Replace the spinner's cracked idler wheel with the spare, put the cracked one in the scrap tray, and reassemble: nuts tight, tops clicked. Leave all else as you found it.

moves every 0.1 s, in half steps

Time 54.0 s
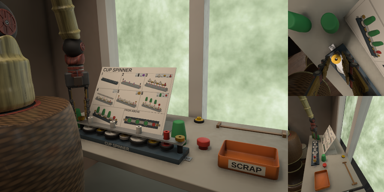C512 R430563463500600500592500539033e423398422

hold
hold
hold
hold
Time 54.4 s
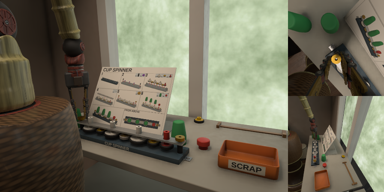C512 R430563463500600500592500539028e423398422

R501498498500492500494
R501498498500450500500
R501498498500408500500
R501498498502388501500
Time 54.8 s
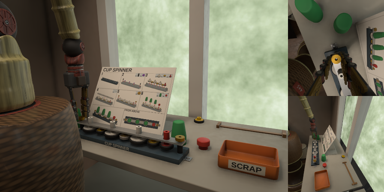C512 R430563462501600500565500576027e423398422

R501498498502384501500
R501498498500382500500
R501498498500382500500
R501498498500384500500
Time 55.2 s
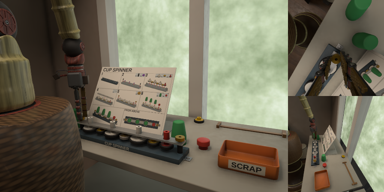C512 R431563462500600500483500599027e423398422

R501498498500384500500
R500498500500382500500
R498498499500382500500
R498498499500384500500
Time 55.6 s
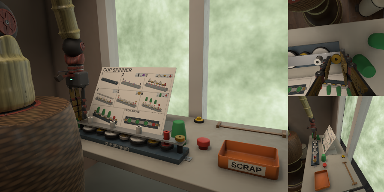C512 R431563462501600500414500550027e423398422

R498498499500384500500
R498498499500382500500
R499498498500382500500
R499498498500384500500
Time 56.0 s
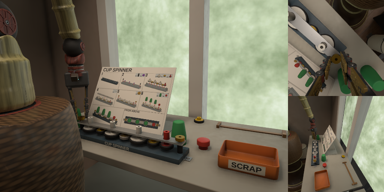C512 R431563462500600500406500466027e423398422

R499498498500384500500
R499498498500384500500
R497498497500384500500
R497498497500382500500
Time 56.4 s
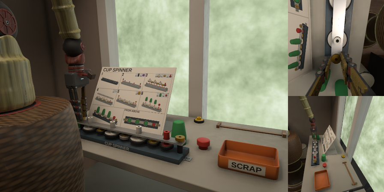C512 R431563463500600500455500411027e423398422

R499498498500382500500
R499498496500384500500
R499498496500384500500
R499498496500382500500
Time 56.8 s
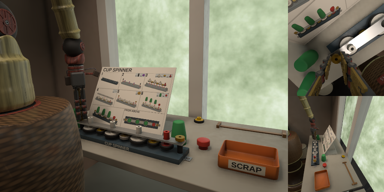C512 R431563463500600500550500413027e423398422

R499498496500390500510
R499498496500432500509
R499498496500476500500
hold
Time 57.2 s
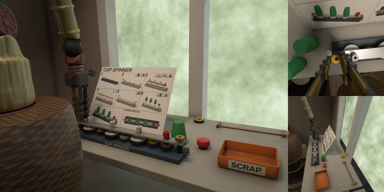C512 R430563462500600500581500441031e423398422

hold
R502496499
hold
hold
hold
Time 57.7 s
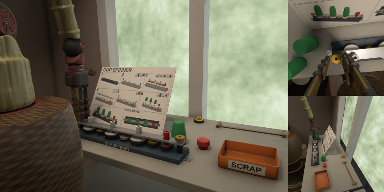C512 R430563462500600500581500441036e423398422

R501498498500548500500
R501498498500596500500
R501496498499616502500
R501496496499616502500
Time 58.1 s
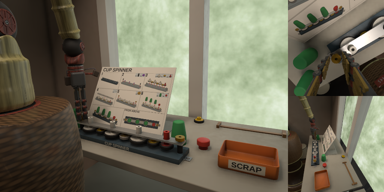C512 R430563463500600500536500407036e423398422

R501498496500616500500
R501498496500618500500
R501496498500618500500
R502496499500616500500
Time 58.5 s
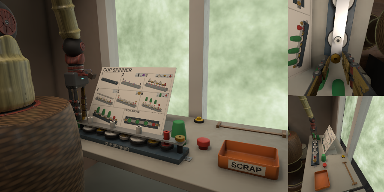C512 R430562462500600500451500413036e423398422

R501498498500616500500
R501498498500616500500
R501496498500616500500
R501496498500618500500
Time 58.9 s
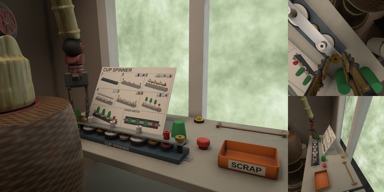C512 R430563462500600500402500481036e423398422

R501498498500618500500
R502498499500616500500
R502496499500616500500
R501496496502616501500
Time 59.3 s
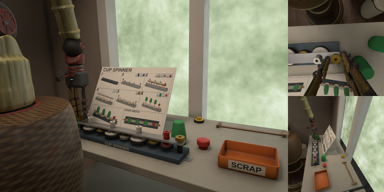C512 R430563463500600500422501563036e423398422

R501496496502616501500
R501498496500618500500
R501498498500618500500
R501498498500616500500
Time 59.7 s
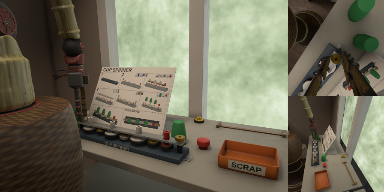C512 R430563462501600500499500600036e423398422

R501496498500616500500
R501496498500616500500
R501498498502616501500
R501498496502608501487
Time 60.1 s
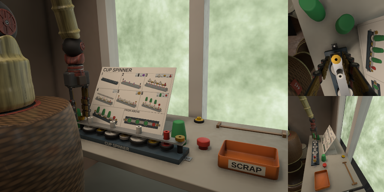C512 R430563463500600500576500565036e423398422

R501496496500568500500
R501496498500526500500
hold
hold
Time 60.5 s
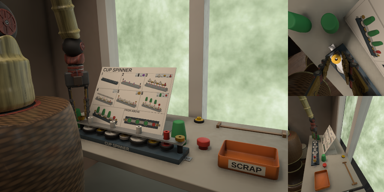C512 R430562463500600500592500539031e423398422

hold
hold
hold
R499498496500492500495
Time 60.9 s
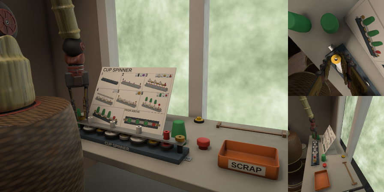C512 R431562463500600500592500539027e423398422

R499498496500450500500
R499498496500406500500
R499498496500386500500
R499498496500382500500
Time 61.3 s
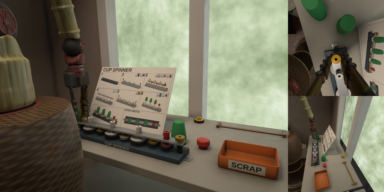C512 R431562463501600500557500582027e423398422

R501498496500380500500
R501498498500380500500
R501498498500380500500
R501498498500382500500
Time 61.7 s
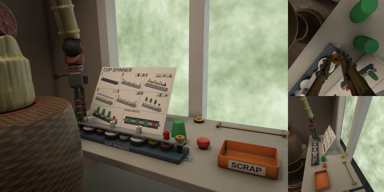C512 R431562462500600500471500596027e423398422

R501498498500382500500
R501498498500382500500
R501498498500382500500
R501498498500382500500
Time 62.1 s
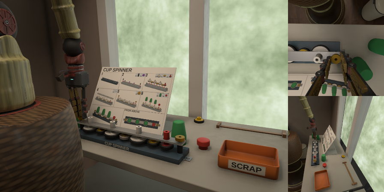C512 R431562462500600500408500539027e423398422

R501498498500382500500
R499498498500382500500
R499498498500382500500
R499498498500382500500
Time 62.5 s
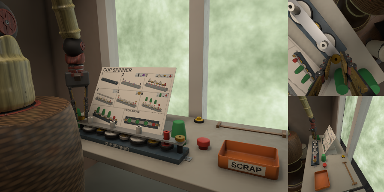C512 R431562462500600500411500454027e423398421

R499498498500382500500
R499498498500382500500
R499498498500382500500
R499496498500382500500
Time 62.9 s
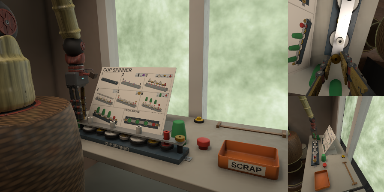C512 R431562462500600500479500402027e423398421

R499496498500384500500
R499494498502386501500
R499492498502388501500
R499490498500396500500
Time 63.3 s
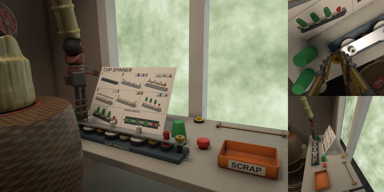C512 R431562463500600500561500420027e423398421

R499492498500434500500
hold
hold
hold
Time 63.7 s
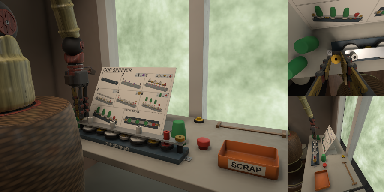C512 R431561462501600500581500441027e422397420

R499474498
R489454495
R455454489
R420472481
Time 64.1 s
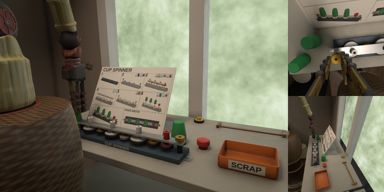C512 R426555461500600500581500441027e419393414

R404498480
R408522481
R439558486499500504500
R473586492
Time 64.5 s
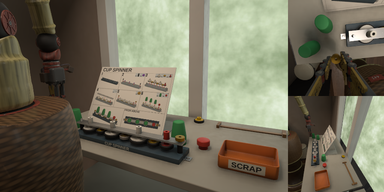C512 R408560458501600500581499441027e410395417

R493588496
R501572496
R501546496
R502526494502500501515
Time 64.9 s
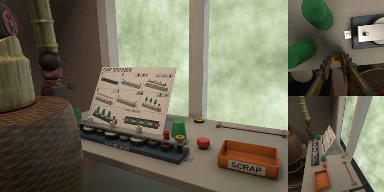C512 R407576458500600499581500441027e409407430

R501510498
hold
hold
hold
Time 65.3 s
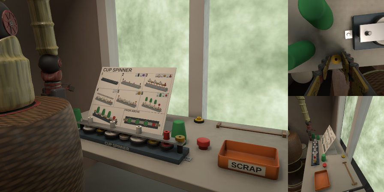C512 R407578458500600500581500441038e409408431

hold
hold
hold
R501476498500520500500
R501452498500542500500
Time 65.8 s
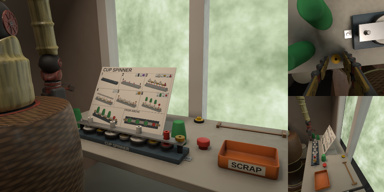C512 R407576458500600500578500437042e409407430

R502430499500568500500
R503420497500588500496
R514418494500598500500
R529426488500602500500
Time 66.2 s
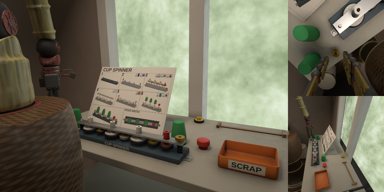C512 R408560457500600501528501404042e410395417

R549446477498602499500
R565468469498600499500
R575486466498602499500
R579494465500602500500
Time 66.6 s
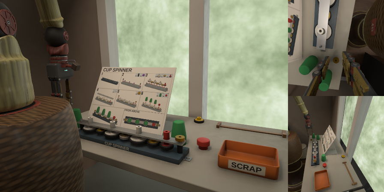C512 R421553451499600500454500411038e417389407

R578498461500602500500
R578498461499602498500
R578498461499600498500
R578500461499600498500
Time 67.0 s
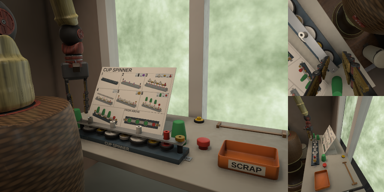C512 R437553444499600501405499468038e424388403

R580500461499602498500
R580498463498602499500
R578498463498602499500
R578498461499602498500
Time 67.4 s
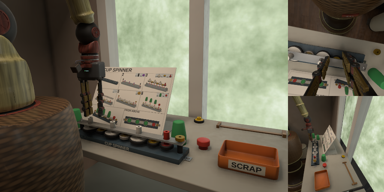C512 R454553436499600501409499542038e432389400

R578500461499600498500
R578500461499600498500
R580498461498602499500
R580498463498602499500
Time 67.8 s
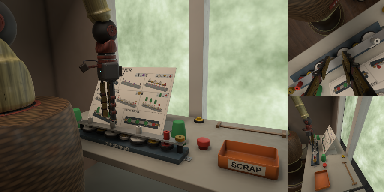C512 R470553428499600501463499593038e440389396

R578498463499602498500
R576498462499602498500
R577500460498600499500
R578500461498600499500
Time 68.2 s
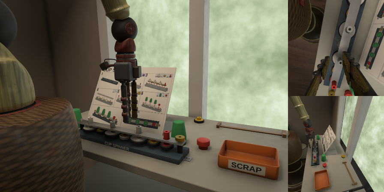C512 R487553421499600501537500593038e448391393

R576498462498602499500
R576498462499602498500
R576498462497602497500
R576498462498602499500
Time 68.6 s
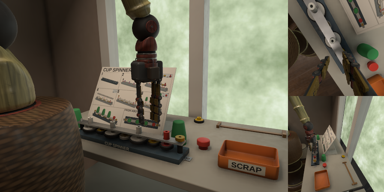C512 R503553413499600500591500541038e457393390

R575500464498600499500
R575500464498600499500
R573506463499602498500
R565516465499596498500
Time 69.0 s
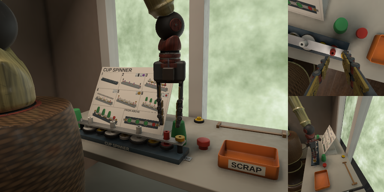C512 R520553405499600500594501467038e467397387

R540534478499572498500
R515548490499546498500
R501542498499522498500
R498526499
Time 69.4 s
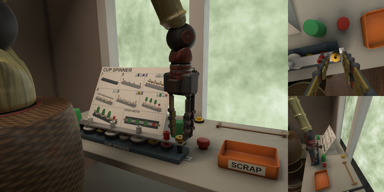C512 R526562402499600500575500433038e475404387

hold
hold
hold
R498498499
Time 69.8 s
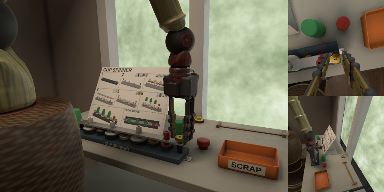C512 R526563402500600500575500434038e475404387

hold
R496500501
hold
hold
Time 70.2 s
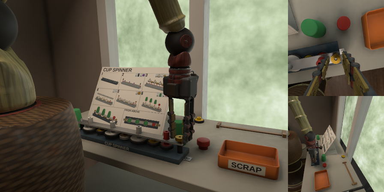C512 R525564403500600500575500434038e476405388

hold
R498494501
R498494501500500500483
R498494501
hold
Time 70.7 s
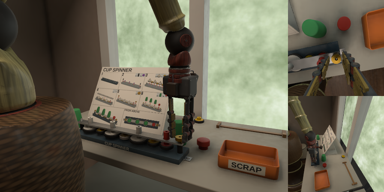C512 R525564403500600500575500434036e475404388

hold
hold
hold
hold
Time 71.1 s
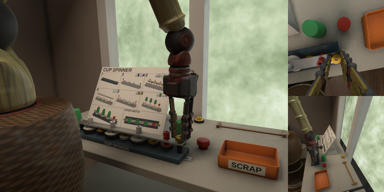C512 R525563403500600500575500434027e475404388

R496496499500500500492
R496496499500492500500
R496496499500452500500
R496496499500406500500
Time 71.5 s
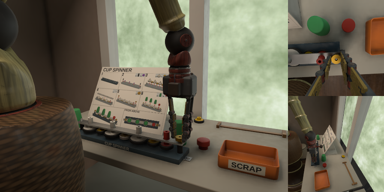C512 R525563403500600500589500454027e475404388

R498496499500384500500
R498496499500380500500
R498496499500380500500
R498496499500382500500
